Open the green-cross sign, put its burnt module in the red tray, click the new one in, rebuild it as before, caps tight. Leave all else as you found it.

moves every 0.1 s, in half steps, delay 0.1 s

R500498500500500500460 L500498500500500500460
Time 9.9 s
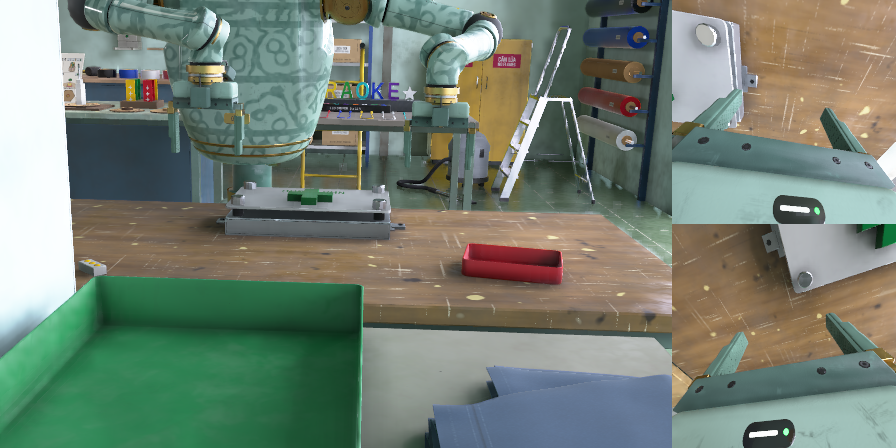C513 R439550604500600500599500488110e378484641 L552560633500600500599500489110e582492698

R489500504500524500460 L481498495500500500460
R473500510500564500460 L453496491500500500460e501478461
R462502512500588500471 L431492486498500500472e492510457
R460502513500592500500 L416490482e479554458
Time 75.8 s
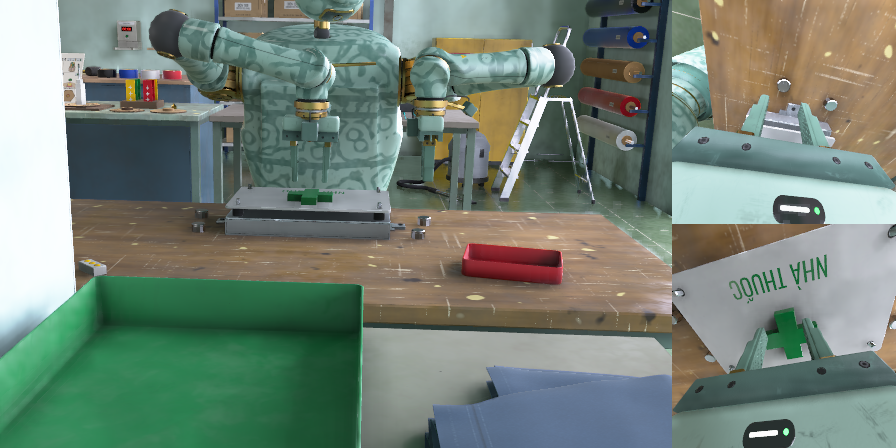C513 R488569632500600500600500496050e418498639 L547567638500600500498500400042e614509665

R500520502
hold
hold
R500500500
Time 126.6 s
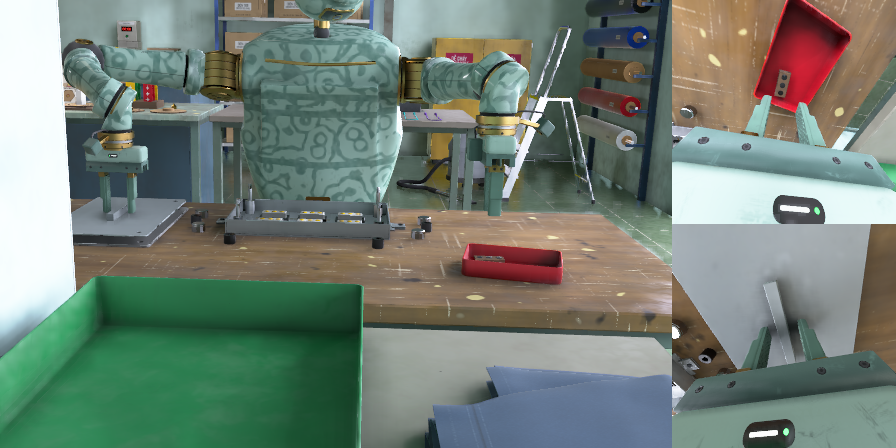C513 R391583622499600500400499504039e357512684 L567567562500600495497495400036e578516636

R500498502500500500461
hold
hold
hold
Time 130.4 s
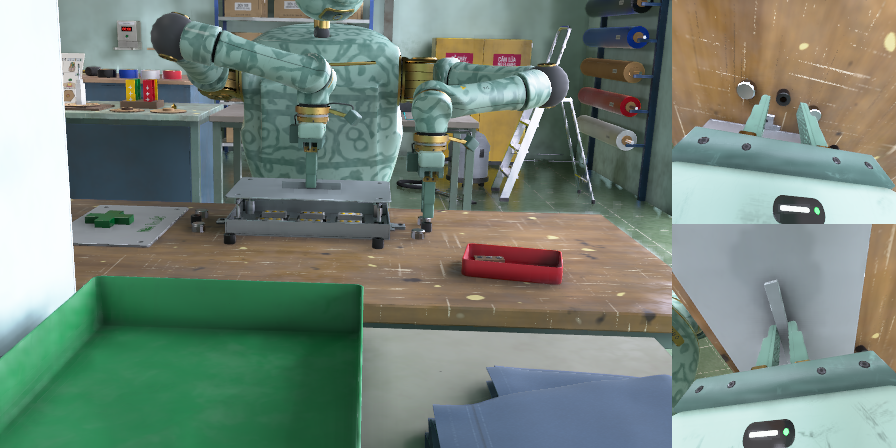C513 R488569631500600500496500400013e418498639 L547582624500600500497500400039e610519658

R498508501
R500508502
R500508502
R500508502501500502500
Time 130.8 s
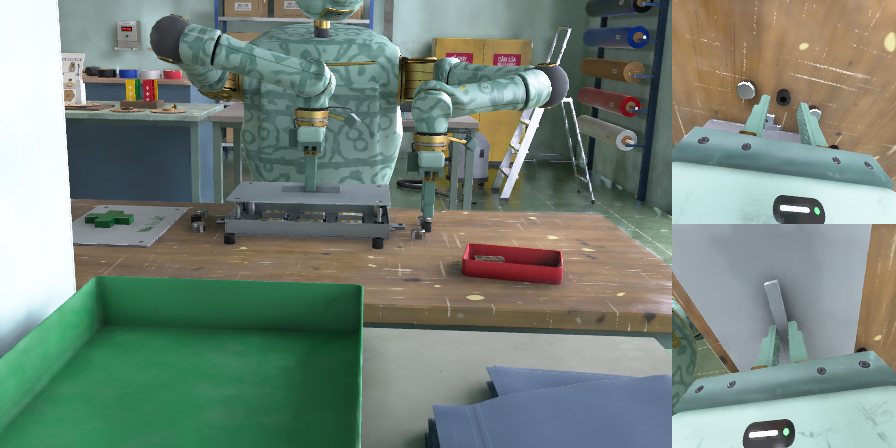C513 R488572631500600500496500400013e418499639 L547582624500600500497500400039e610519658

R500508502
R500508502
R500510502
R500510502
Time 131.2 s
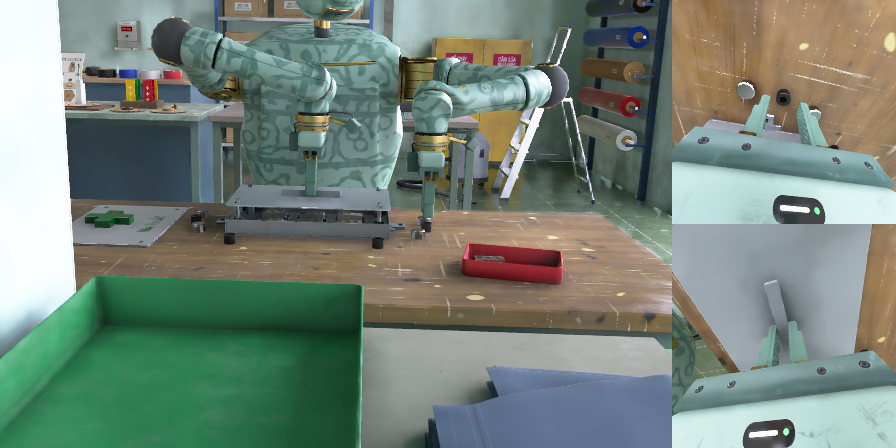C513 R488574631499600500496500400013e419500638 L547582624500600500497500400039e610519658

R500508500
R500508500
R500508502
R500508502498500500500
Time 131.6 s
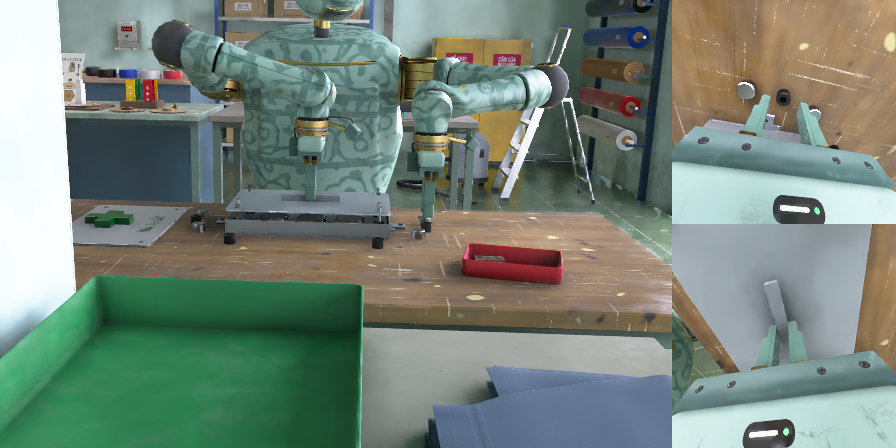C513 R488576631499600500496500400013e419502638 L547582624500600500497500400039e610519658

R500508502
R500508502
R500508500
R500508500
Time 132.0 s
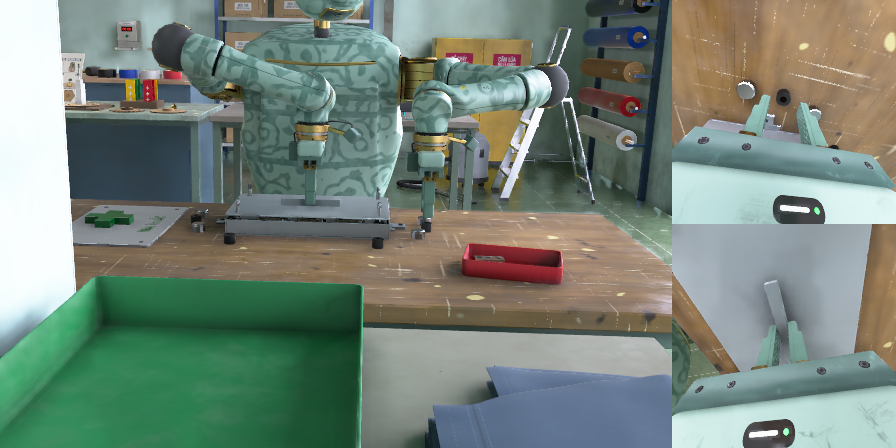C513 R488579631499600500496500400013e419503638 L547582624500600500497500400039e610519658

R500508502
R500508502
hold
hold
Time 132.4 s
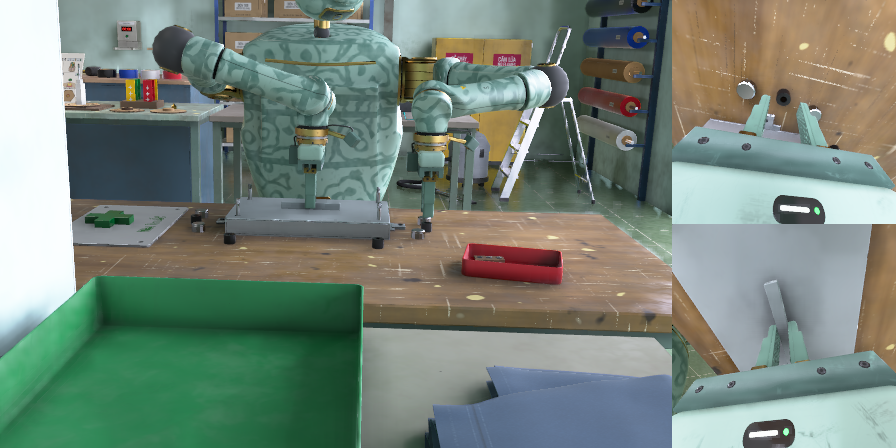C513 R488580631499600499496499400013e419504638 L547582624500600500497500400039e610519658

hold
R500498500
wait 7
R500498502500500500524
hold
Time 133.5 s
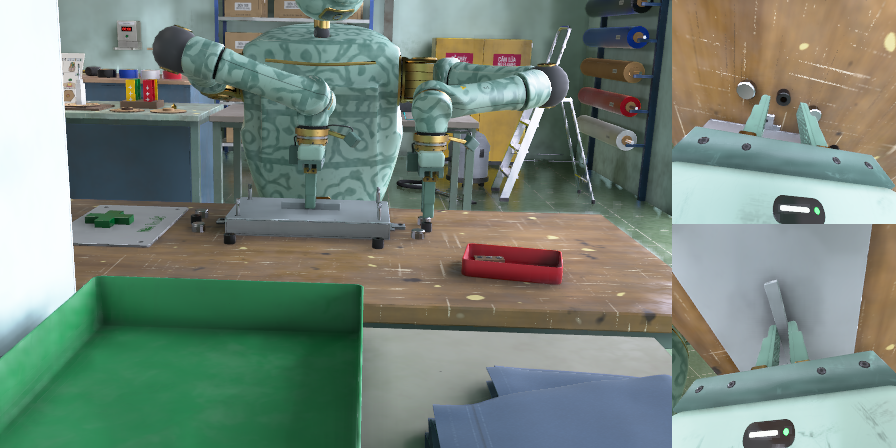C513 R488580631499600499496499400016e419504637 L547582624500600500497500400039e610519658

hold
R500500500
R500494500
R500472502
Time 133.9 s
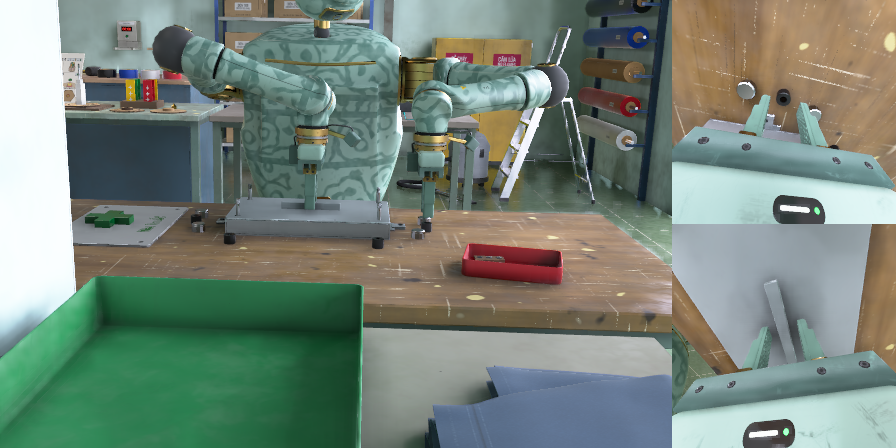C513 R488580630499600500496499400037e419504638 L547582624500600500497500400039e610519658

R496448501
R484438500
R465444500
R436462500
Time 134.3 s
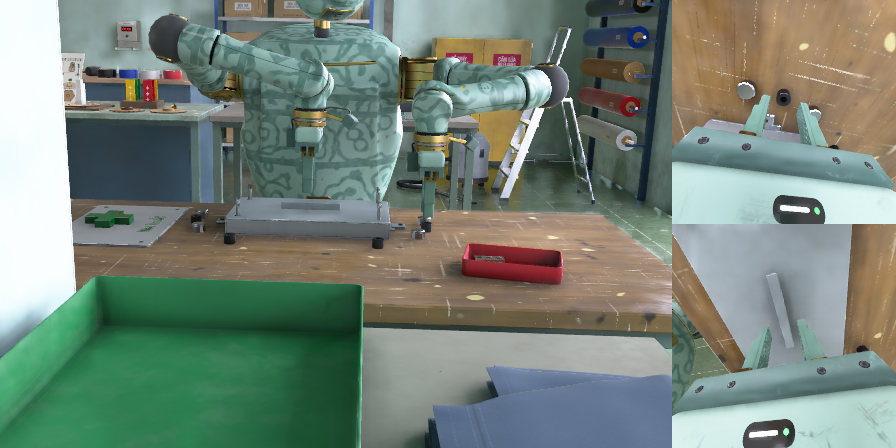C513 R486570630499600499496499400037e417499639 L547582624500600500497500400039e610519658

R414478498
R396490498502500500500
R386496496
R382500497
